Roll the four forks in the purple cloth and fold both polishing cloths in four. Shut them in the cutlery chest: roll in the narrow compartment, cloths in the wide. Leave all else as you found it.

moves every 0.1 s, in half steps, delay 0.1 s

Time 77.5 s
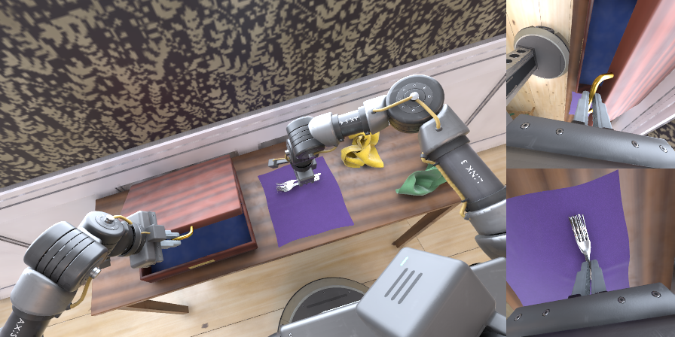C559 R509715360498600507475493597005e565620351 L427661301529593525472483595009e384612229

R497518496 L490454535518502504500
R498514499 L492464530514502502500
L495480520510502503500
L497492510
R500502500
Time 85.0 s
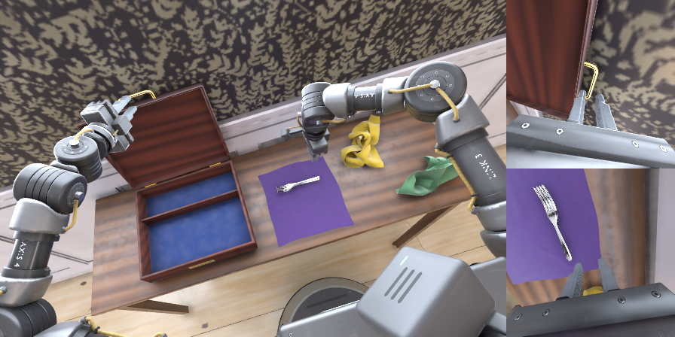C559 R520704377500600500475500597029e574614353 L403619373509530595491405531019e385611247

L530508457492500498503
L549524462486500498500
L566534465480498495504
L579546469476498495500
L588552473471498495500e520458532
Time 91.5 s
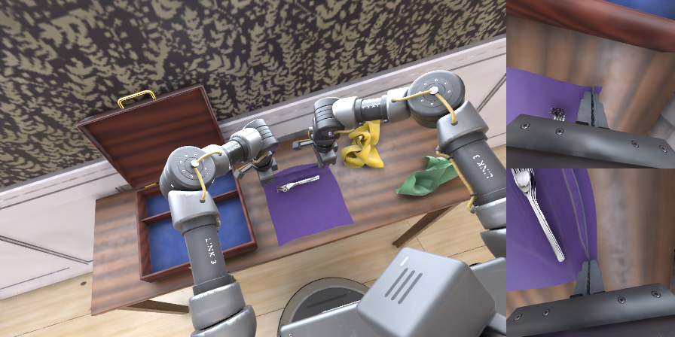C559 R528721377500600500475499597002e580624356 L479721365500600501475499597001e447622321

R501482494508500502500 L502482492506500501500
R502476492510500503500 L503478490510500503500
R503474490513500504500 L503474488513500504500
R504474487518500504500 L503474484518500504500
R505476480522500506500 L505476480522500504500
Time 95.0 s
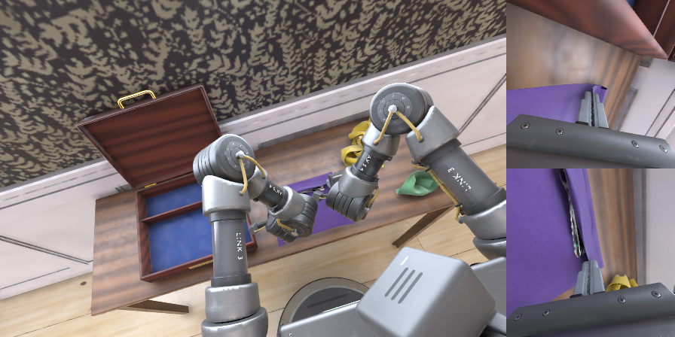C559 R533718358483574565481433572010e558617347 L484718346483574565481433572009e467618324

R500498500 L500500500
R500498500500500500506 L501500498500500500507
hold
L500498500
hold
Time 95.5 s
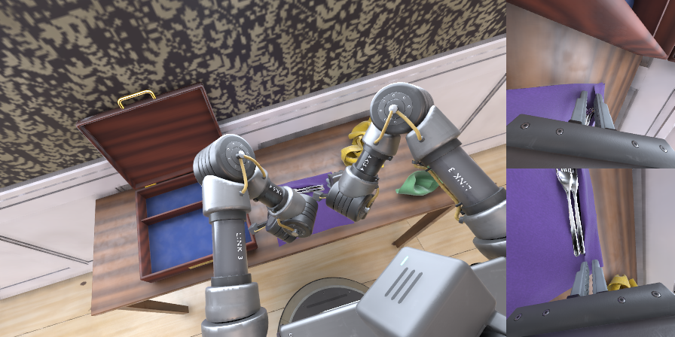C559 R533718358483575565481433572014e559617347 L484718345483574565482433572014e467618324

hold
R502498496 L502498496498500499500
R503496490496500498500 L503498490496500498500
R503494484492500498500 L503494484493500497500
R506492478488500497505 L506492478488500497505
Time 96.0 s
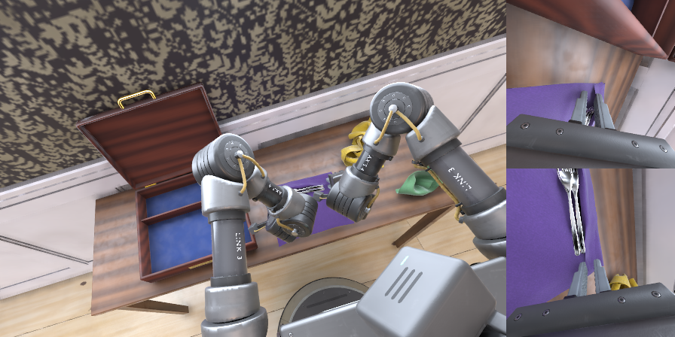C559 R534718357484576563481435573014e559616347 L484718344484575564481434573014e466617324

R507488477484500497500 L505488476484500497500
R505480476480500495508 L506482474478500496504
R507476477476500495500 L504476478476500495500
R506474478476500495500 L505474480477500493500
R502480486482500496500 L504480487483500494500
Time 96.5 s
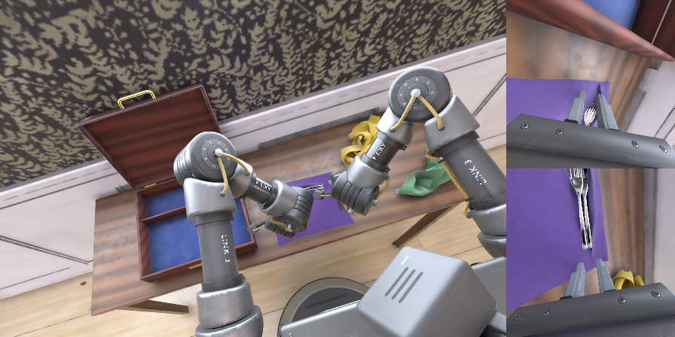C559 R535713351487585550478448583022e570608350 L485713339487585551479447582021e455609320

L503490493
hold
hold
hold
R500500504492500498500 L497500505492500498500
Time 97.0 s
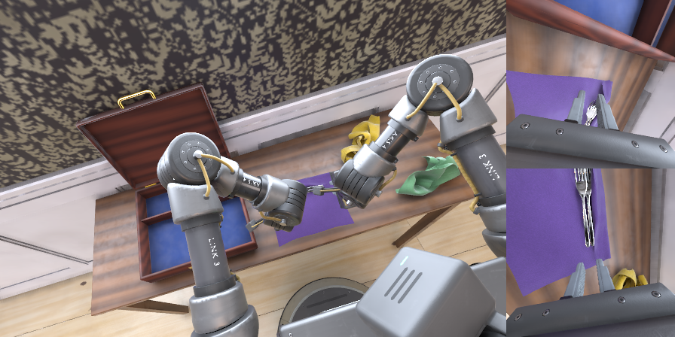C559 R535711350488588546478453585022e573607350 L486711337489588546478453585021e453607319

R497500510485500495497 L494500513484500497497
R496500518478500494500 L491500523478500496500
R493500519476500495500 L492500525477500493500
R493500519474500494500 L490500526475500492500
R493500519472500493497e531502506 L491500524475500492500
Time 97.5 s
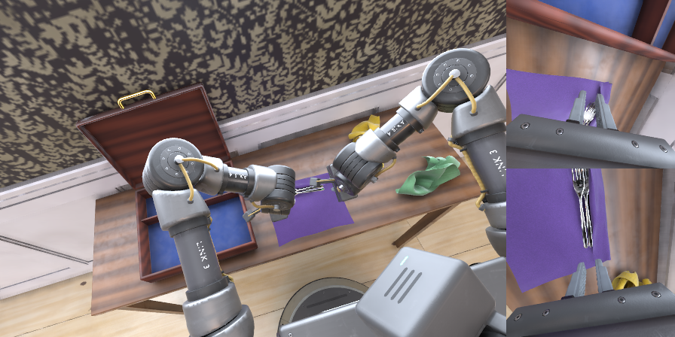C559 R534712353492595531476468591019e583608353 L484712342492594532476467591018e441608315

R493498519474500494500e521502503 L492498525475500492500e481502493
R495500520476500495500e513506504 L492500525474500494500e492502498
R496510518476500495500 L492508527476500495497e500512504
R496520518477500493500 L494520526478500494500e505522509
R495526515480500495500 L494528526480500495500
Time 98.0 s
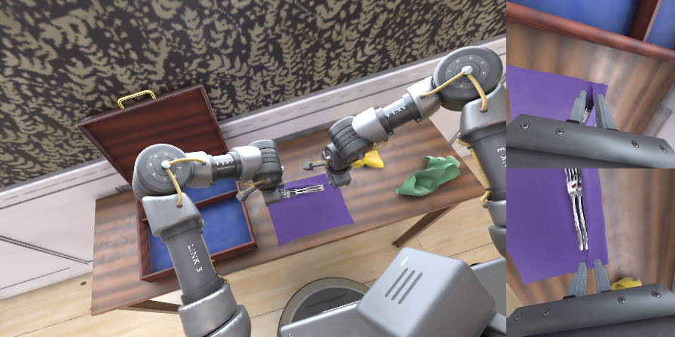C559 R533713358497599510475490596016e586610354 L482713348497599510475489596017e440611315

R497528512484500497500 L494528522484500497500
R499520506490500497500 L497520512490500497500
hold
hold
hold
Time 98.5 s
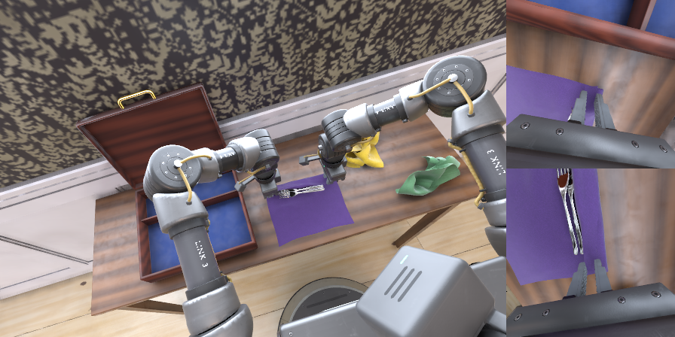C559 R532717360500600500475500597016e584614355 L481717352500600500475500597015e441615317

hold
R500504500 L500504500
R500510500 L500510500
R501514498 L501514498
R501514498 L501514498
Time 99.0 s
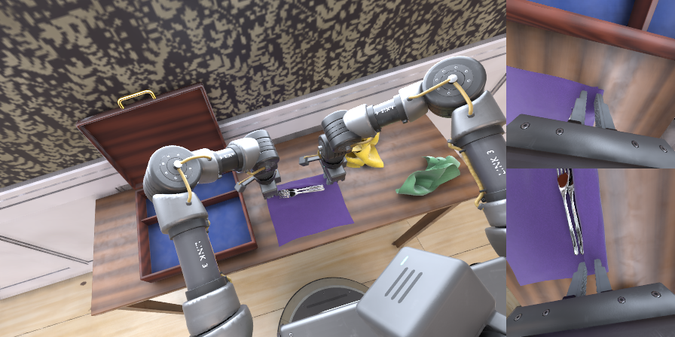C559 R532718360500600500475500597016e584616356 L481719352500600501475499597015e441616318

R501512498 L501512498
R501510498 L501510498
R501506498
L500502500
hold
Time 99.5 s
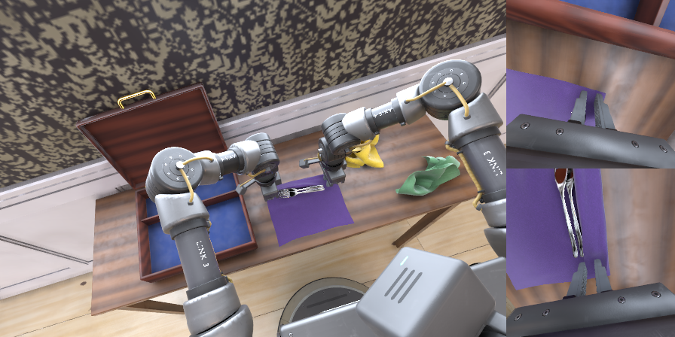C559 R532721360500600500475500597016e584617356 L481721351500600501475499597015e441618318

hold
R500500500500500500496 L499502497500500500497
R501500498500500500493 L500502496500500500494
R500500496
R500500496500500500497 L502500496500500500497
R502500496 L502500496
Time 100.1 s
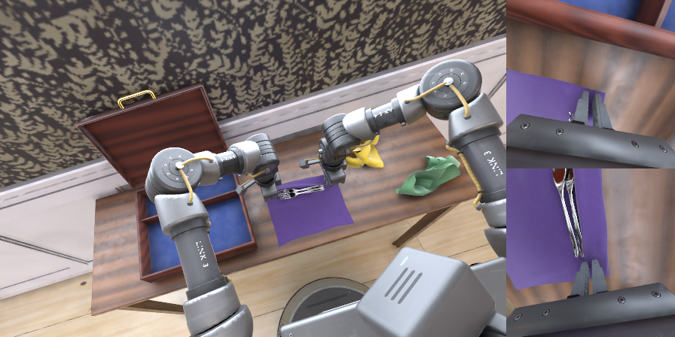C559 R532721359500600500475500597001e584617356 L481721351500600501475499597003e441618318

R502500496 L502500496500500500495
R502500496 L502500496
L502500496
R501500498
hold
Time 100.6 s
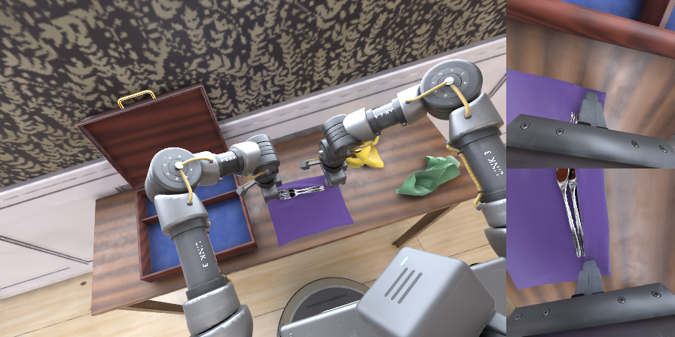C559 R533721359500600500475500597000e584617356 L482721350500600501475499597000e441618318

hold
hold
R500490500 L499490497
R501480498 L499480497
R501472498 L500472500
R500470496500500500509 L502470496500500500510
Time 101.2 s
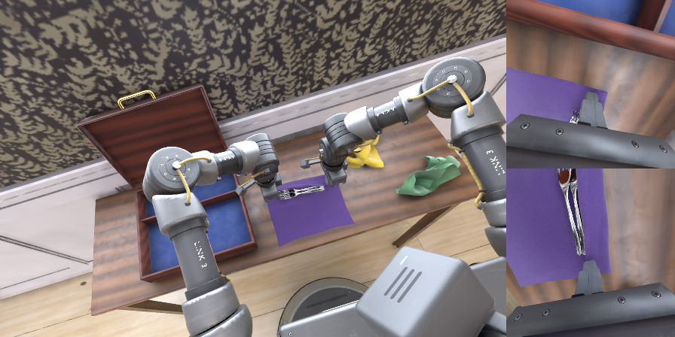C559 R533718358500600500475500597000e585615356 L482718350500600501475499597000e440615317

R501470489 L503470484500500500509
R502472477500500500520 L507472468500500500522
R506474456e503472493 L513472444
R508474442500500500509 L518476426500500500519
R510480434 L518480420e494474488
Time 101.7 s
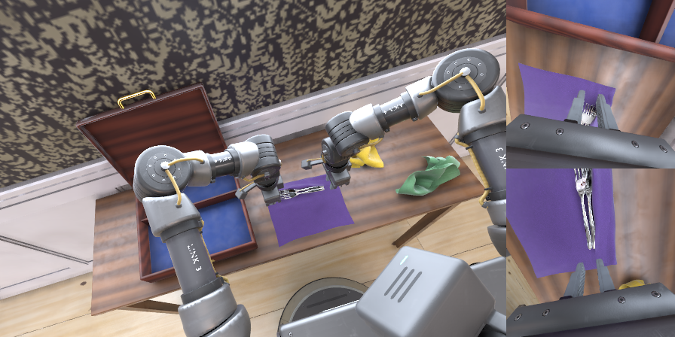C559 R534711351500600500475500597031e586608354 L484711340500600501475499597029e437610314

R511488436 L518488425
R512498442 L517498433497500501500
R513506446 L514508443
R513516449 L512516448
R513524449 L513522451
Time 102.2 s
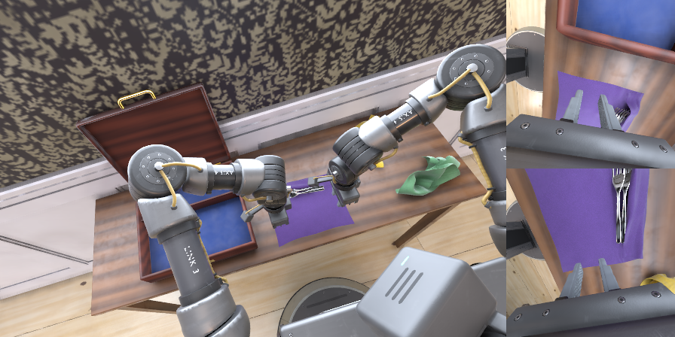C559 R537711336500600500475499597031e586608354 L488711323500600501475499597029e438608314

R513528451e481516502 L512526452
R511528454 L512528457
R510524460 L509524462
R508518469 L507520472
R505512480 L504512482
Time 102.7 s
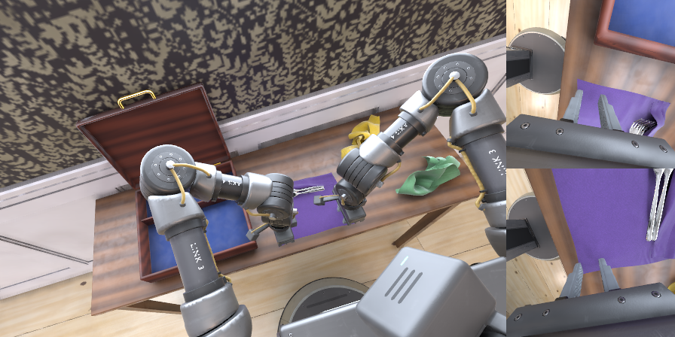C559 R540717325500600500475500597031e581612354 L491717313500600501475499597029e441613317

R501504494
hold
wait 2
R500504500 L499504502
R499510502 L499510502
R500516504 L499516502e503508504
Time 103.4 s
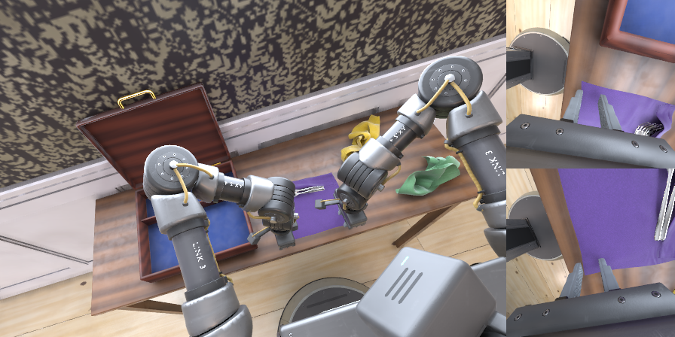C559 R540718325500600500475500597031e580614354 L491718313500600500475499597029e441615317

R500516504 L501516503
R499516502 L500514504
R499512502 L501512503
hold
hold
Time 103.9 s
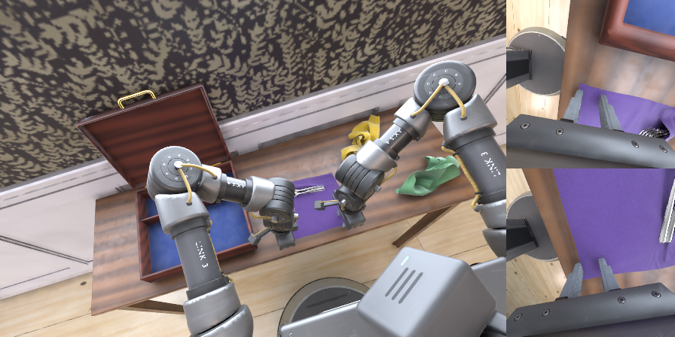C559 R540721325500600500475500597031e580617355 L491721313500600500475500597029e442617318

R500504500
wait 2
R499504502500500500495 L499504502500500500496
R500504504500500500490 L498504504500500500490
R499504506 L497504505
R499502506500500500490 L497502507500500500490
R499502506500500500494
R499502506500500500490 L497502505502500501495
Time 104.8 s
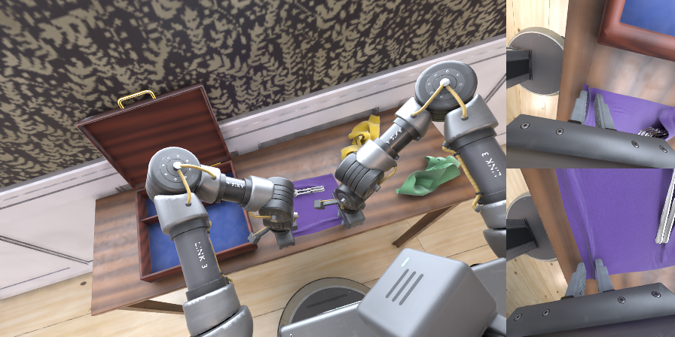C559 R540721326500600500474500597015e581617355 L491721314500600500475500597015e441617318

R499502506 L499502506
R500502504500500500497 L499502506500500500497
R499502506 L499502506
R500502504500500500495 L497502505500500500495
R499502506 L497502505
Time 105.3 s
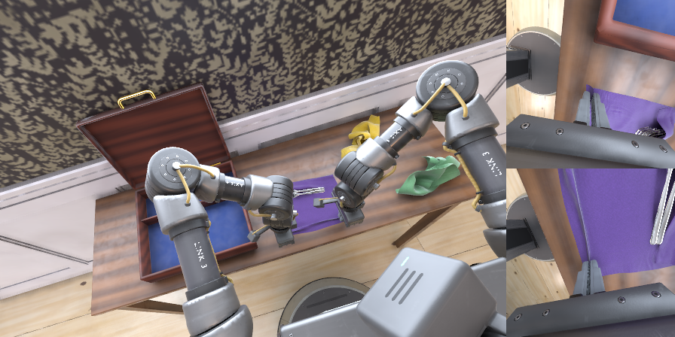C559 R539721327500600500474500597002e581617355 L491721315500600500475500597002e441617318

hold
L498502504
hold
hold
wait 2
R497484510 L498484508
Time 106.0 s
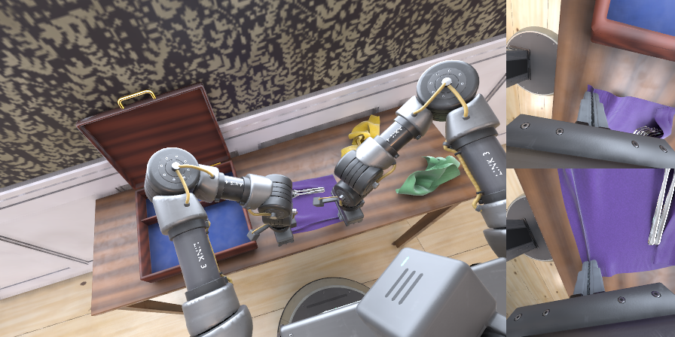C559 R539721328500600500474500597002e582617355 L490721316500600500475500597001e440617317

R496464518 L495464515
R494450526 L494450522
R494448526e515452487 L494448522
R492450530 L493450528
R492454531 L492454531
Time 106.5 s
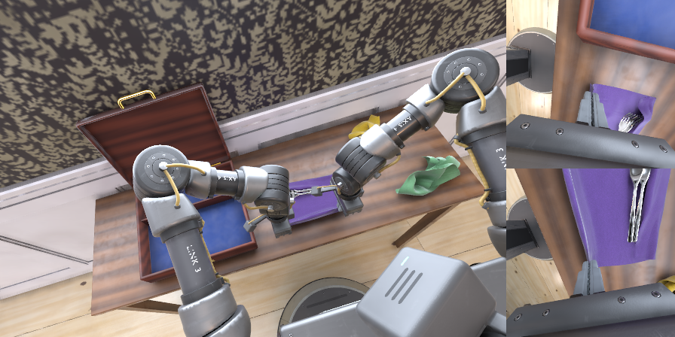C559 R538710334500600500474500597002e585607353 L489710321500600501475499597001e438608314

R492460536 L490460535
R491462538 L491462538e498470486
R489466541 L492468540e499474488
R489472541 L491472542e499484493
R490480544 L487478545e500490496
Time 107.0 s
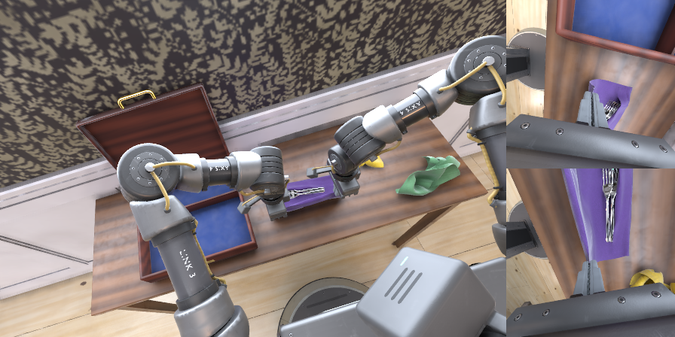C559 R535701343500600500474500597002e589601351 L487701331500600500475500597001e437602310

R488484548 L488484548498500499500e503492499
R488488548496502498500 L488488548496500498500
R487488549495502497500 L488490548496500498500
R487492549495500497500 L487492549496500500500
R488496548496500500500 L488496548494500499500
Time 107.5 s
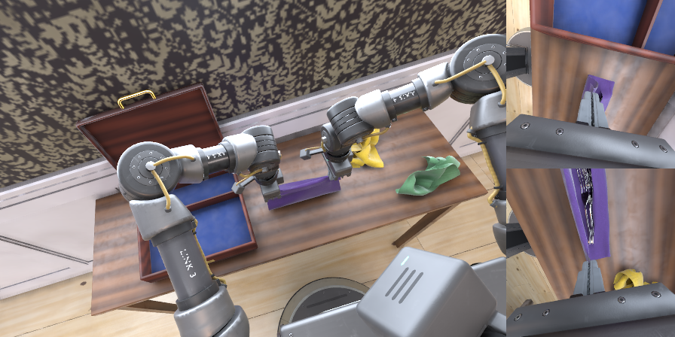C559 R532698356501600496475504597002e587601351 L483698343501600497475503597001e438601311

R489502546496500500500 L488500548494500499500
R489506546495500497500 L489506546496500498500
R489512546495500497500 L490512544496498498500
R488516543496500498500 L489516541494500499500
R490520540496500498500 L490520540
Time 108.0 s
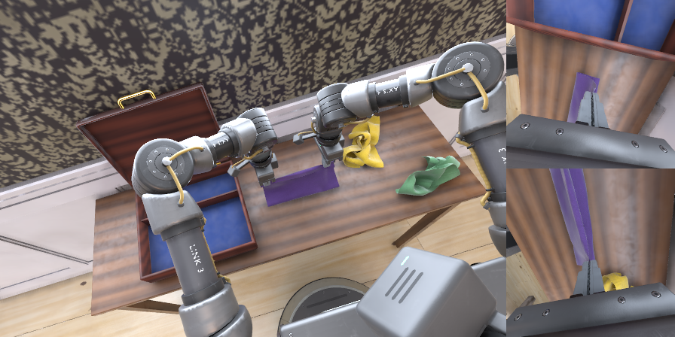C559 R529700367502600492475509596002e581605352 L480700354502600492475509596001e443605315

R493522539 L490522540498500499500
R492524536 L492526536
R490528535 L490528535
R491530533500500500500 L491530533
R493532532 L492532531
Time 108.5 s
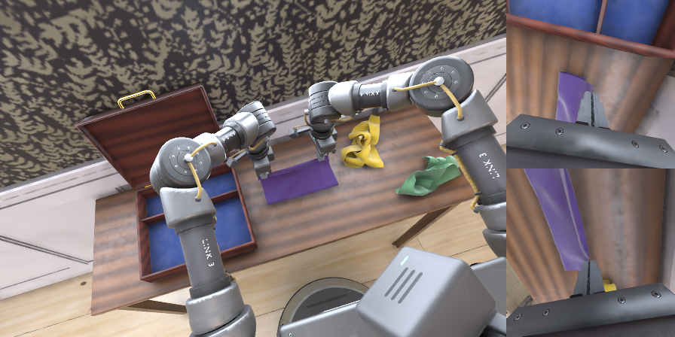C559 R527706376503599490475510596002e574612352 L478707363503600491475510596001e449612319

R494530526 L496528527
R495524520 L495524520
R497514512 L497514512
hold
R500500500
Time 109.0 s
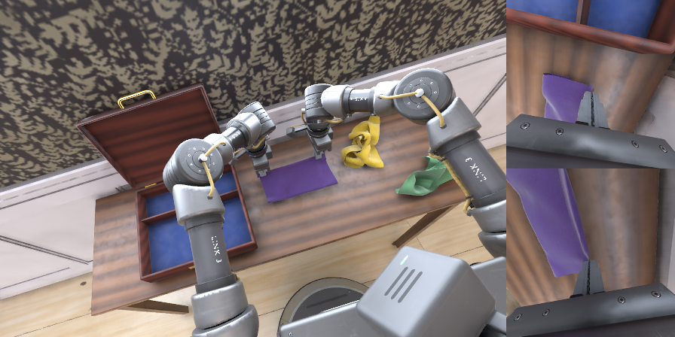C559 R526711381503599490475510596002e571617352 L477712368503600491475510596001e452616321

L500498500
hold
hold
R498504504 L498504504
R497512512502500501500 L497512512502500501500
R496520518504500502500 L496520518504500502500
